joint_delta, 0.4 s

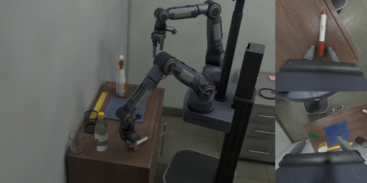R joints -68 35 -30 75 1 87 41, 370 75 350, 0 0 -100, 0 100 0, 110. L joints 43 39 -17 82 2 58 8, 320 552 18, -11 -23 -97, -90 43 0, 46. Torso joints 516. Camera -158 1779 1124, 30 -81 -51, -92 -38 5

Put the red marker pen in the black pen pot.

L501501500497500503499461
